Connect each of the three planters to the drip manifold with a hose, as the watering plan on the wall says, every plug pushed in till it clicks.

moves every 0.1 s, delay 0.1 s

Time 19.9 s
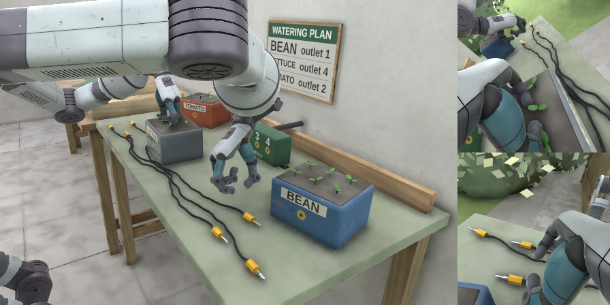C523 R506604429524590464417500445016t524533633i526584635m508554593e492507371 L448594525502600497445504584017t526468633i525416635m508446593e340591573

R504516495500496500500 L501495501t503504503
R507523491500495500500 L502484502
R508527489500494500500 L501472503
R506527491500495500500 L496464504t498499499i500502498
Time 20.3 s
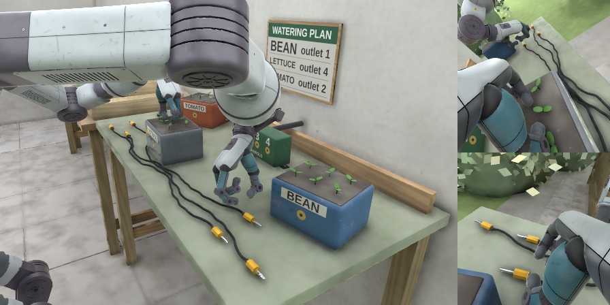C523 R509611426526590465420500440016t524533633i526584635m508554593e492510371 L449589526502600497445503584021t528471636i525414638m508446593e342589574

R504524494 L491461507t497497497i501502497
R503518497 L488463509t497496497
R501514498 L488467508t498497498i500501499
R500508499 L490474505
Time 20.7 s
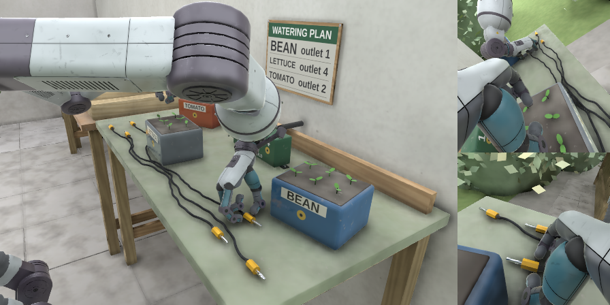C523 R511621424526590466422499437016t524533633i526584635m508554593e493516372 L445573529502600497445503584017t525468634i526416635m508446593e344582578

L493482503
L497492502
Rt499499501
hold
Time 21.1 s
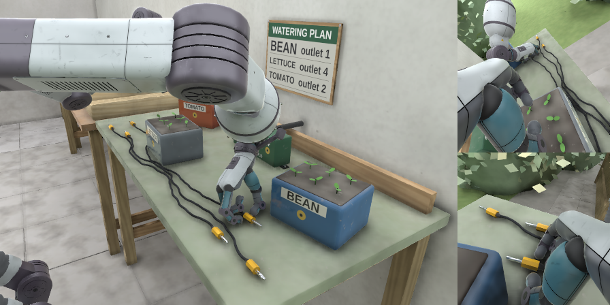C523 R511621424527590466422500437015t525533633i526583635m508554593e493516372 L442566530502600497445504584016t525467633i525416635m508446593e344578581

hold
Ri499501501
hold
Rt499499502i499502501
L502501500
hold
Rt499498502
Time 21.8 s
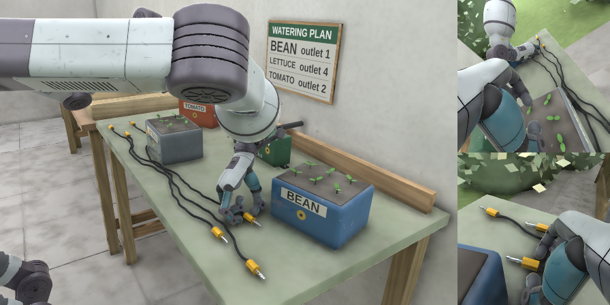C523 R511621424527590467422500437015t525533633i526584635m508554593e493516372 L443566530502600497445504584016t525467633i525416635m508446593e344578581

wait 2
Rt499502501i500497501
Rt499504500i500495500
hold
Ri500495500
R500504499i500495500
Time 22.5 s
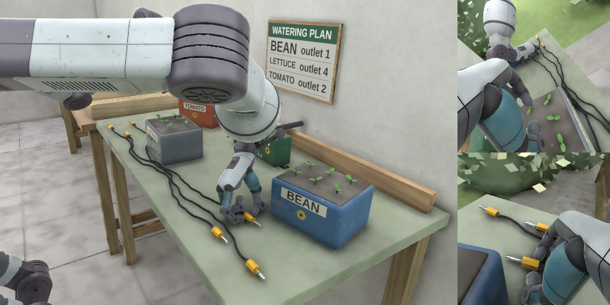C523 R511621424527590467422500437011t525535633i526579635m508554593e493516372 L443566531502600497445504584016t525467633i525416635m508446593e345578580

Rt499502500
Rt499503500i500495500
Rt499503501
Rt499503501i500496501
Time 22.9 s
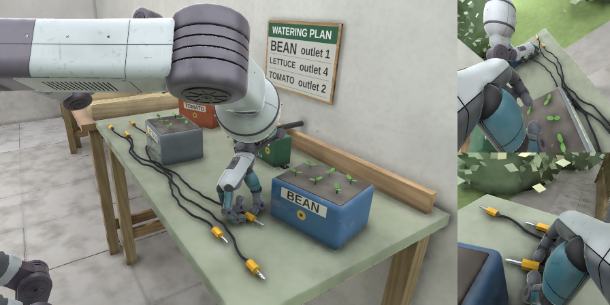C523 R511621424527590467422500437006t525538632i527574635m508554593e493516372 L443566530502600497445504584016t525467633i525416635m508446593e345578580

Rt499501500i500498499m500500499
Rt500506497i501494496m500500496
Rt500512495i502489494
Rt501512495i502489494m500500496
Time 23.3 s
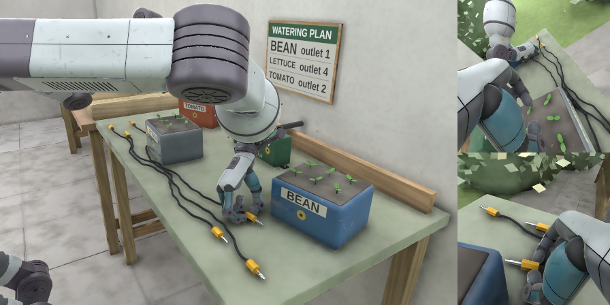C523 R511621424527590467422500437004t525539632i527572634m508554591e493516372 L443566530502600497445504584016t525467633i525416635m508446593e345578580

Rt501513496i502488495m500500496
Rm500500496
Rm500500496
R499500499m500500496e500496501
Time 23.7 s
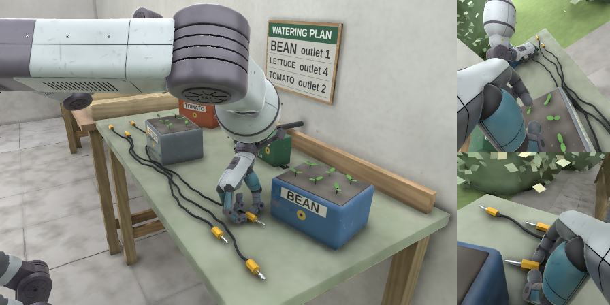C523 R511621424527590467422500437003t525539632i527571635m509554586e493516372 L443566530502600497445504584016t525467633i525416635m508446593e345578581

R499494499
R500486500t501513495m500500496
R500479500t501509497i502492496
R500479500t501505498i501495497m500501497
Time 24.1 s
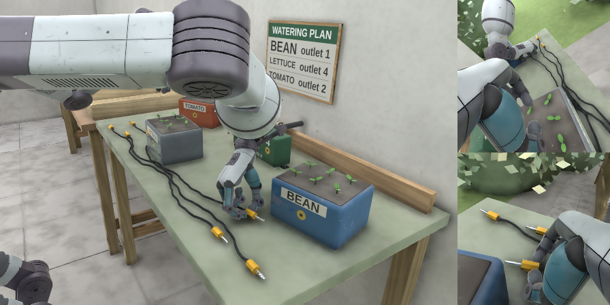C523 R511617424527590467422500437003t524540632i527571635m509555581e493514371 L443566530502600497445503584016t525467633i525416635m508446593e345578581

R500482500
R500489500
R500496500i501495498
hold
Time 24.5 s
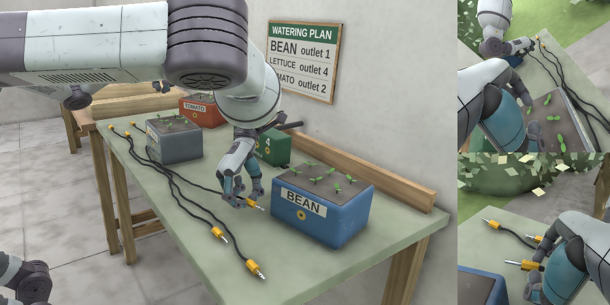C523 R511611424527590467422500437004t524539633i527572635m509555579e492511369 L443566530502600497445504584016t525467633i525416635m508446593e345578580

hold
R499490502501497500500 L497491505500499500500
R498478506501493499500 L494481511500497500500
R497465510502489499500e497477496 L489471521500495500500
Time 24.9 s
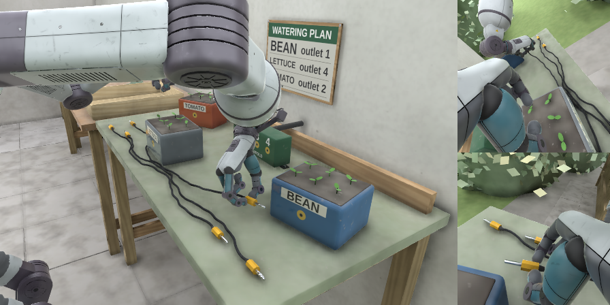C523 R511608424528591468424500435004t524539633i527572635m509555579e492510369 L442564532502600497444503583016t525467633i525416635m508446593e344578581

R495457513502487499500e497473497 L484468530501494500500
R494453518502485498500t501507498i501494497e496472500 L481472538501493500500e491488507
R493456524503483498500e496474504 L479480543500493501500e475486511
R492462532503482498500t501506498 L477489547500493501500
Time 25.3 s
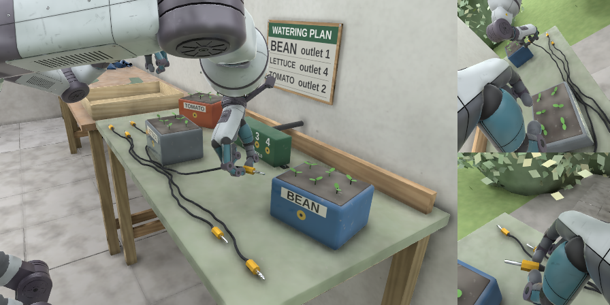C523 R509589431536591478440505420004t524539633i527572635m509555579e490499368 L435552545502600498437503577016t525467633i525416635m508446593e340572585

R490468538503482498500t501507497e497472523 L476495550501494501500
R489478544503483499500e496468532 L476500549500494501500
R489486548503483499500t501508497i501493497e497477537 L476499550500494500500
R489494550503484499500t502507497i501494497e499489536 L476501550501494500500
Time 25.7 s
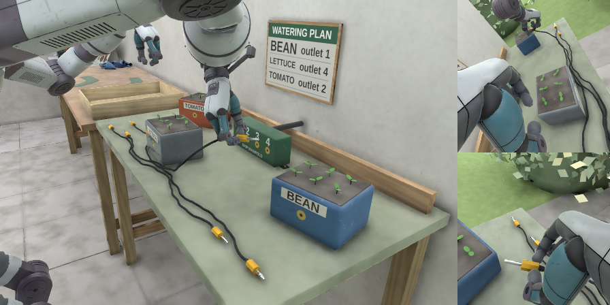C523 R505577449542591493463510408004t524539633i527572635m509555579e489487376 L425549567502600498429503571016t525467633i525416635m508446593e324566590

R489497550503484500500t502506498i501495498e500496534 L477500549501494501500
R489498550504484500500e499498535 L477500548501494501500
R489499551504485500500t501507497i501494497e498497534 L476500548501494501500
R488498551504485500500t501509496i501492496e497498533 L476500549501494501500
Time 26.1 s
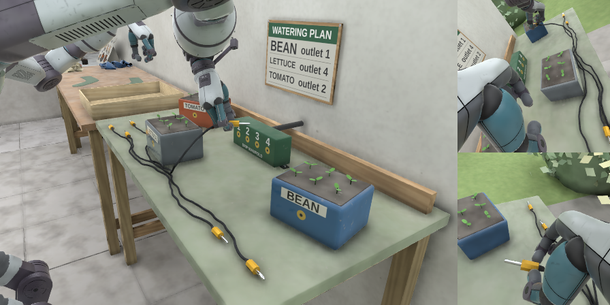C523 R500576472542590507486515402004t525539633i527572635m509555579e488484392 L415549588501600498423502564016t525467633i525416635m508446593e310561591

R489498551504484500500t501510496i501491495e496499532 L476500550501495501500
R489499551504484500500t502511496i502490495e496501531 L476501549501495501500
R490498550504484500500t502513495i502489494e495500530 L476500548501495500500
R490499550504484501500t502513494i502488494e494500529 L476500548501495500500
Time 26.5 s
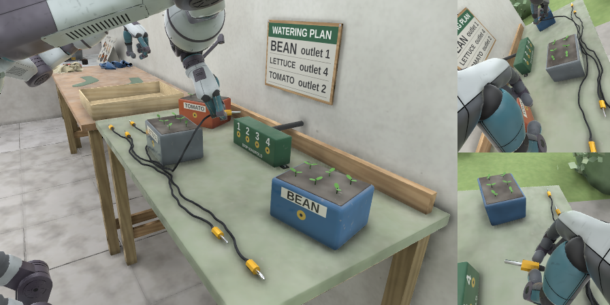C523 R495575495538590521509519402003t524540633i527572635m509555579e487483407 L404549610501600499419501558016t525467633i525416635m508446593e301557592

R489500550504485501500e494502528 L477500548501495501500e482478503
R490508549504486500500e495507528 L478500547502495501500e483474504
R491517546504486500500e496513527 L479498544502496500500
R493531537503488501500e499524524 L484501533501497500500
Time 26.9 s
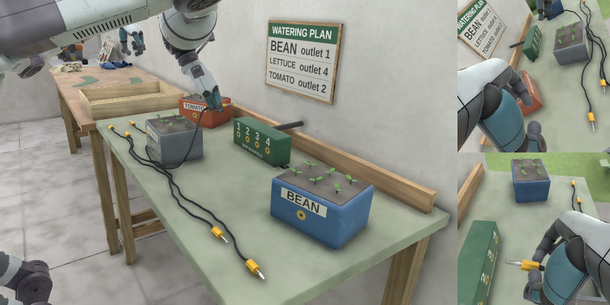C523 R490577517531589533530524408003t524540632i527572635m509555579e484485421 L394549631500600499415501552016t525467633i525416635m508446593e295548593

R496540529503492501500e502533519 L490500522501498501500
R500546520502495500500 L496501510501499501500
R503544514502497500500
R505541510502498500500
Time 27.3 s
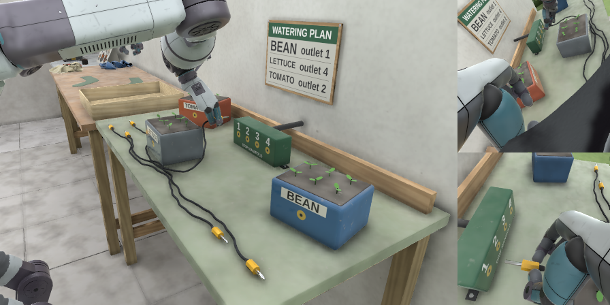C523 R488594529526589538540526412003t524540632i527572635m509555579e483497431 L390550639500600500413500550016t525467633i525416635m508446593e295546593

R507537507 L500499500
R508530505
R507523503
R503512501
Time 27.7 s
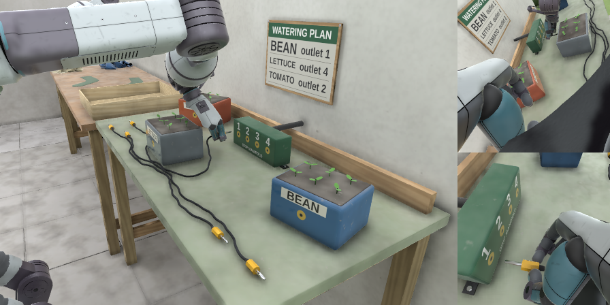C523 R491609533525588539541527413003t524540632i527572635m509555579e483507436 L390549639500600500413500550016t525467633i525416635m508446593e295546593

Rt503511495i502490495
R500499499t503510496i502491496
Rt502505498i501495498m500501499
hold
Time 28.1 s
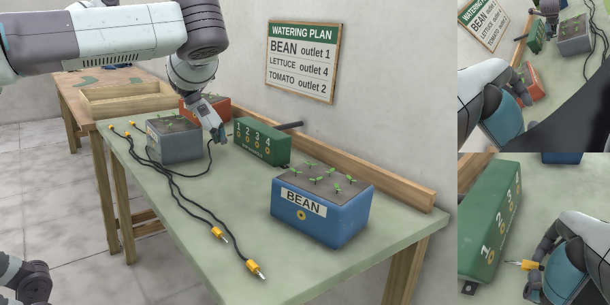C523 R491611533526588540541527413003t525540633i527572635m509556579e483509436 L390549639500600500413500550016t525467633i525416635m508446593e295546593

hold
R505501502
R509501503
R510502504
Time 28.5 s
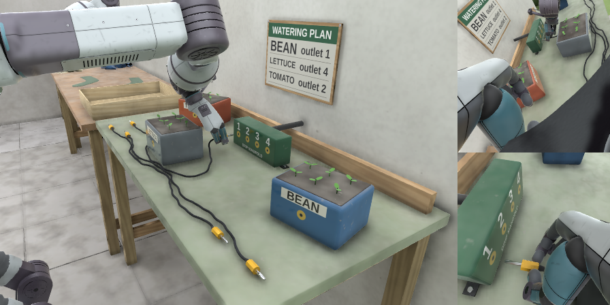C523 R493611533526588540541527413004t525539633i527572635m509556578e483510436 L390549639500600500413500550016t525467633i525416635m508446593e295546593

R509502504
R506501503
R503500502
R504500502
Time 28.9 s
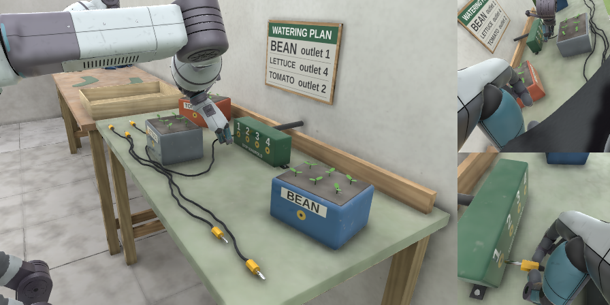C523 R496611535526588540541527413004t525539633i527572635m509556578e483511437 L390549639500600500413500550016t525467633i525416635m508446593e295546593

R506500503
R507500504
R506499504500500501500
R504499503
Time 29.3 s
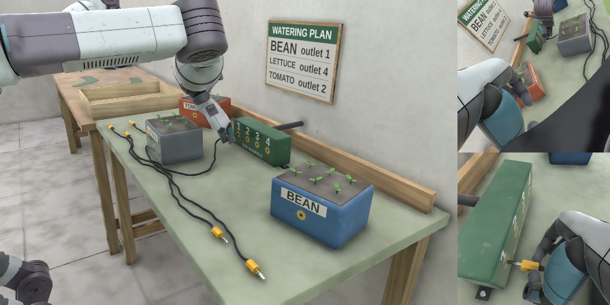C523 R498611536525588540541527413004t525539633i527572635m509556578e483511438 L390549639500600500413500550016t525467633i525416635m508446593e295546593

hold
hold
hold
R501500500t502509496i501492496m500499501
R501500501t502511496i501491495
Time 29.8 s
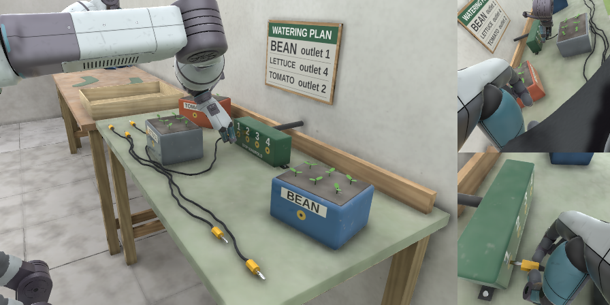C523 R499611537525588540541528413004t525540633i527572635m509556578e483511438 L390549639500600500413500550016t525467633i525416635m508446593e295546593

Rt503512496i502489495
R501500501499501500500t503513495i502488494
R503500503t503515494i503486493
R505500505t503517492i503484491
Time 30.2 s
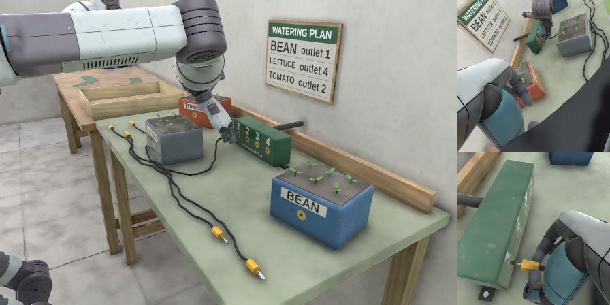C523 R499611537525589539540527412003t525540633i527572635m509555579e482511438 L390549639500600500413500550016t525467633i525416635m508446593e295546593

R507499506t504519491i504481490
R509499507t504521489i504479488
R509500507t505523488i505478487e497499506
R510500508t505523488
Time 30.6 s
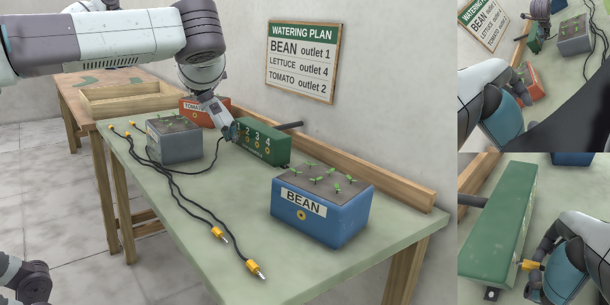C523 R501611538525589538540527412002t524541632i527572635m509555579e482512440 L390549639500600500413500550016t525467633i525416635m508446593e295546593

R512500509t504523488i505477486
R511500509t503522488
R508500506
hold
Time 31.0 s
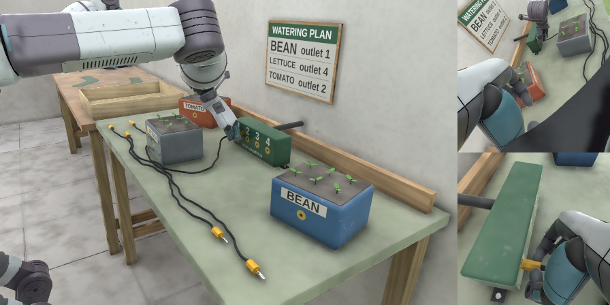C523 R504611540525589539540527412001t523542632i527572635m509555579e481512441 L390549639500600500413500550016t525467633i525416635m508446593e295546593

hold
hold
R503500504t504517492i504482490
R501500503t501506498i501493498
R501500503t500499500i500499500
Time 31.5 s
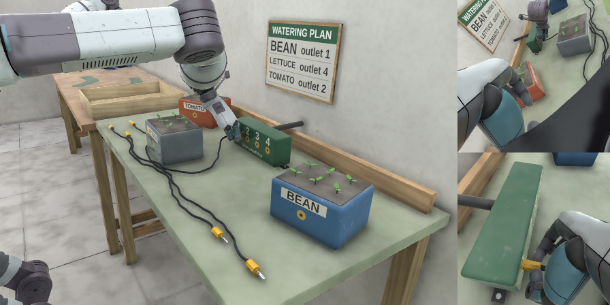C523 R504611540526588539539527412002t523542632i527572635m509555579e481512441 L390549639500600500413500550016t525467633i525416635m508446593e295546593

Ri500499500
Ri500500499
R500499502t500499500
R499491501t500497500i500501499
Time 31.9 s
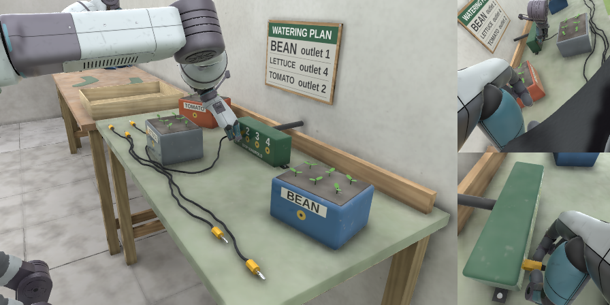C523 R504611540525589539540527412004t522540632i526575636m509555579e481512441 L390549639500600500413500550016t525467633i525416635m508446593e295546593

R499480501t501492500i500506499m500499504
R498467500t501491501i499510499m500499508
R496459498t501495501i499508499m500498509
R496452495500501501500t501499501i499503500m500500508
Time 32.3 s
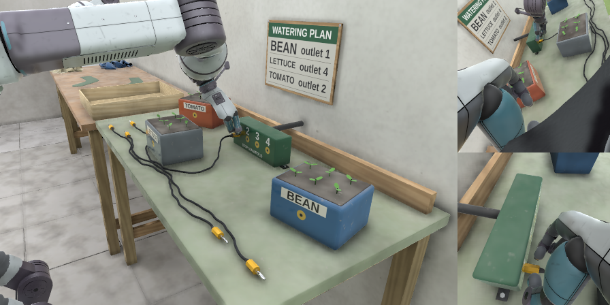C523 R503600540525589539540527412016t523532633i526584635m509554585e481507440 L390549639500600500413500550016t525467633i525416635m508446593e295546593

R496451490499503501500m500500506
R498461474498507500500m500501504e503472482
R499474459498512499500i500499500
R500486449497515499500
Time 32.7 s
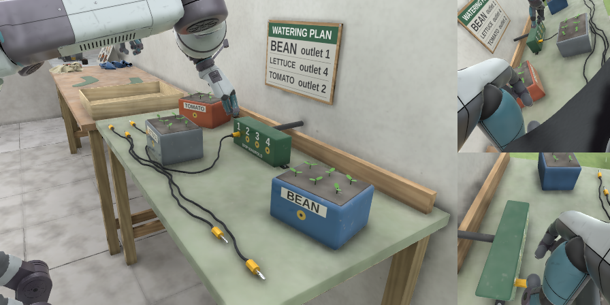C523 R502582532529589536533526409017t524532633i525585635m509554592e482495433 L390549639500600500413500550016t525467633i525416635m508446593e294546593

R501496444496516500500
R502498444496516500500
R502499445496517500500e507493467
R501499444496517500500
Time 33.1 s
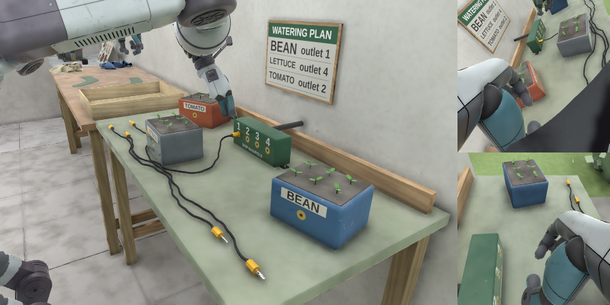C523 R503579508537590525512522403016t524532633i525584635m509554593e486491419 L390549639500600500413500550016t525467633i525416635m508446593e294546593

R501498444496517500500
R502497444496517501500
R502499443496517501500e504497465
R503499444496517501500e498482470
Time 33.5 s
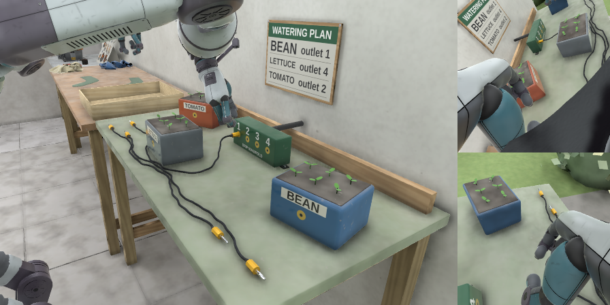C523 R503578484542590512488518402016t524532633i525584635m509554593e489490404 L390549639500600500413500550016t525467633i525416635m508446593e295546593

R503498444496517501500e497482469
R501498444496517501500e499493464
R502498444496517501500e500500460
R503499443496517502500e499503460
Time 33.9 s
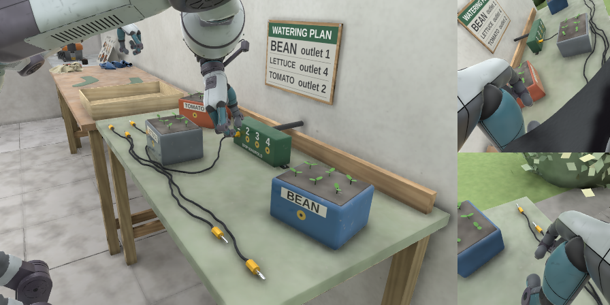C523 R504577459543590497464514408016t524532633i525584635m509554593e489484388 L390550639500600500413500550016t525467633i525416635m508446593e295546593

R504499443496517502500e497502458
R503499443496517502500e496505459
R503498444496517502500e494504458
R503500443496517502500
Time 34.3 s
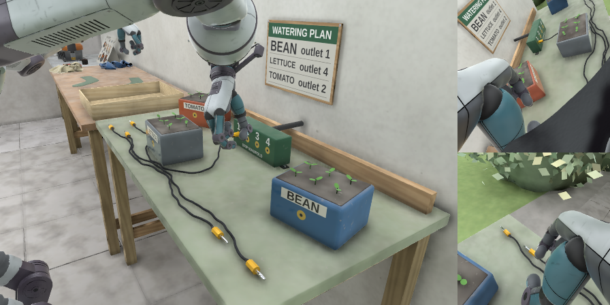C523 R506576434538591483443509419016t524532633i525584635m509554593e487485369 L390549639500600500413500550016t525467633i525416635m508446593e295546593

R503502444497517502500
R504509445497517502500
R504517447497517502500
R503529453497515502500
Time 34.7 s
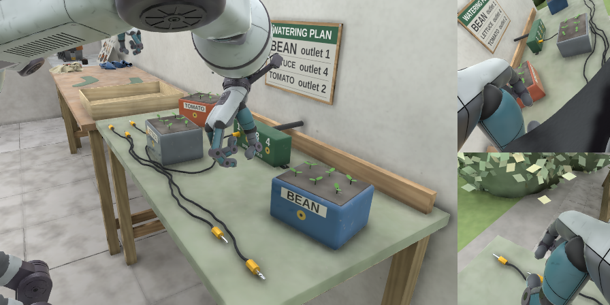C523 R507578410530591471424505435016t524532633i525584635m509554593e483489350 L390549639500600500413500550016t525467633i525416635m508446593e295546593

R502537460497513502500
R502543470497511501500
R502544478498508501500
R501536485499505501500
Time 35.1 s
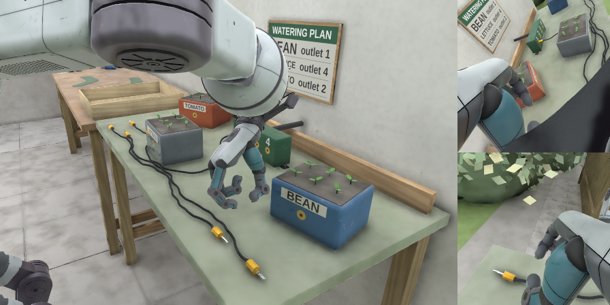C523 R507595394521590463413500450016t524532633i525584635m509554593e481499339 L390549639500600500413500550016t525467633i525416635m508446593e295546593

R500525491500503500500
R500512496
R500503499
hold
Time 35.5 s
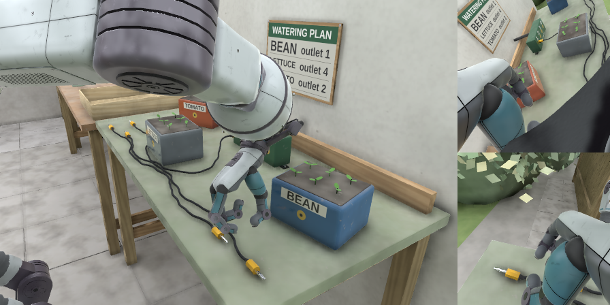C523 R508604390520590462411500454016t524532633i525584635m509554593e482505338 L390549639500600500413500550016t525467633i525416635m508446593e295546593

hold
R501507495
R503515490e499503498
R505522485
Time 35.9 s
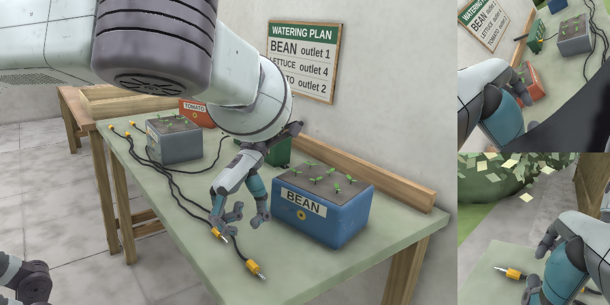C523 R508606389520590462411500454016t524532633i525584635m509554593e482505338 L390550639500600500413500550016t525467633i525416635m508446593e295546593

R506526483500499500500
R504526485
R503523490e500515497
R502519495e500514498
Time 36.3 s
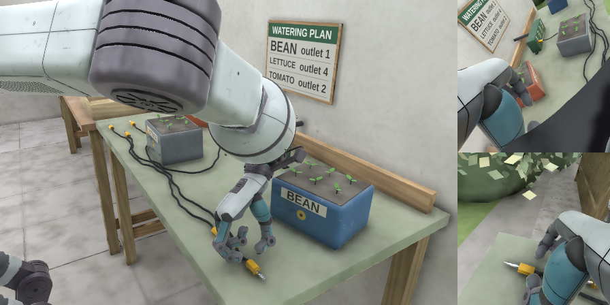C523 R510616382520590462412499453016t524532633i525584635m509554593e482509337 L390549639500600500413500550016t525467633i525416635m508446593e295546593

R501515497e500513498
Re500507499
R499503499
hold
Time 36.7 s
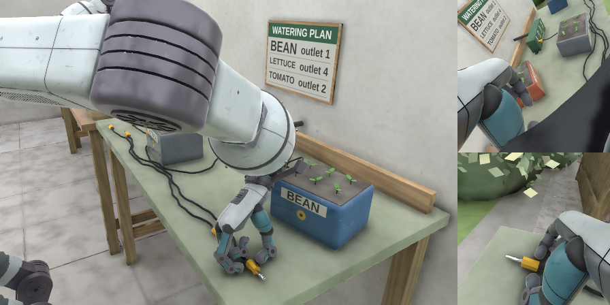C523 R510621382520590462412500453016t525532633i526584635m509554593e482514336 L390550639500600500413500550016t525467633i525416635m508446593e295547593

hold
Rt499501500i500499500
Rt499504500i500496500
hold
Rt499504501i500496501
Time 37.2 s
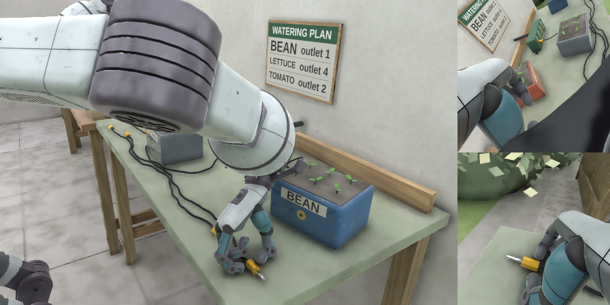C523 R510621382520590462412500453014t525534633i526581635m509554593e482514336 L390549639500600500413500550016t525467633i525416635m508446593e295547593

Ri500496501
Ri500495500
Rt500503500i501495500
Rt499503500i500495500
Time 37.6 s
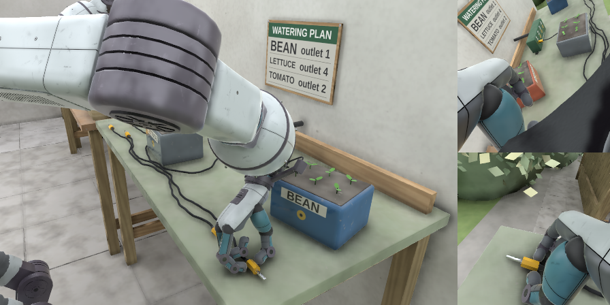C523 R510621382520590462412500453008t525537633i526576635m509554593e482514336 L390549639500600500413500550016t525467633i525416635m508446593e295547593

Rt499503500i500495500
Rt499498500i500499500
Rt500503498i501496497m500500499
Rt501509496i502491495m500499496
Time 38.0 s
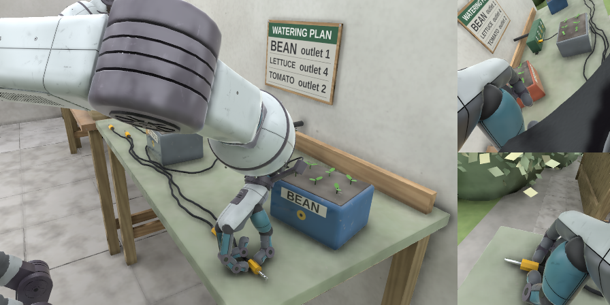C523 R510621381520590462412500453006t525537633i527573635m509554593e482514336 L390549639500600500413500550016t525467633i525416635m508446593e295547593

R500502500t501513495i502488494
Rm500500496
Rt500513496i502488495m500500496
Rm500500496
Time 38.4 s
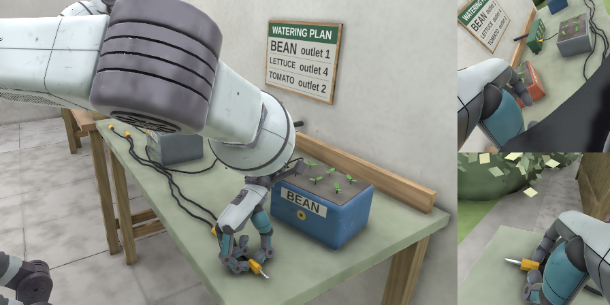C523 R510621382520590462412500453003t525539632i527571634m509554588e482514336 L390549639500600500413500550016t525467633i525416635m508446593e295547593

R500500499m500500496
R500496499t501513495m500500496
R499489500
R500482500t502509497i502491496m500500496
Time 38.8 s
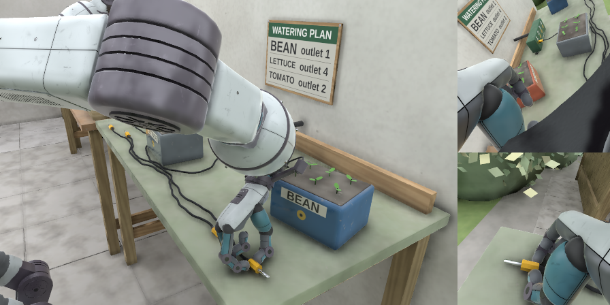C523 R510620381520590462412500453003t524539632i527571635m509554582e482514335 L390549639500600500413500550016t525467633i525416635m508446593e295547593

R500478500t501505498i501495497m500501497
R499480500
R500485500i501495497m500502499
Rm500501499
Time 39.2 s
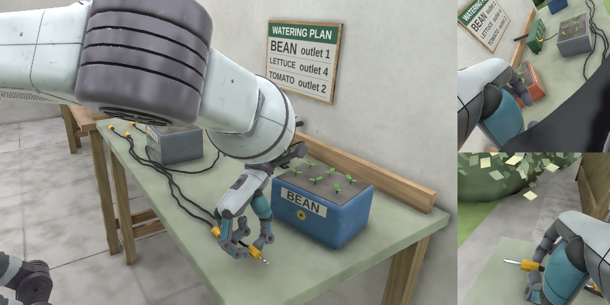C523 R510611381520590462412500453004t524539633i527571635m509555579e480512332 L390549639500600500413500550016t525467633i525416635m508446593e295547593

R500498500
hold
hold
R500499501
R500490503500497500500e499494499
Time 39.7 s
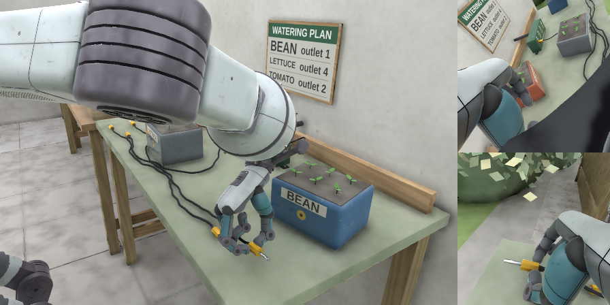C523 R510610381520590462412500453004t524539633i527571635m509556578e479511332 L390549639500600500413500550016t525467633i525416635m508446593e295547593

R499479506501493499500e497488496
R497465511502490498500e494485493
R496457515503487498500e494484493
R496454521503485498500t502507498e496481498
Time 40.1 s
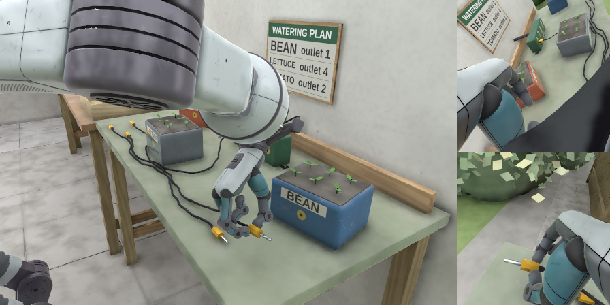C523 R510599385526591467418503443004t524539633i527571635m509556578e478507330 L390550639500600500413500550016t525467633i525416635m508446593e295546593

R496456527503483498500t502508497i501493497e499481504
R495462536503482499500t502510497i501492496e503481511
R494470543504482499500t502511496i502490495e507482520
R494480547504483499500t502512495i502489494e510484526
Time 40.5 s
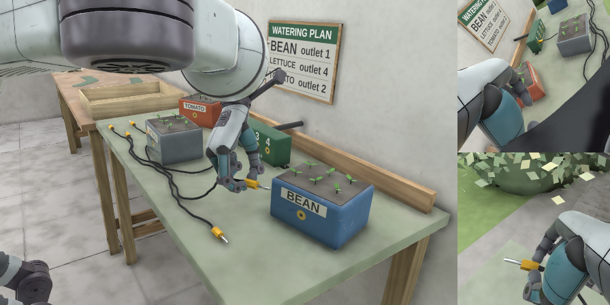C523 R508581399535592480435508424004t525539633i527571635m509556578e477499331 L390549639500600500413500550016t525467633i525416635m508446593e295546593

R493487550504484499500t502513494i502488493e512488531
R493494552504484500500e513489535
R494498552504484500500t502511495i502490495e512490536
R494499552504485499500t502512495i502489495e511491537
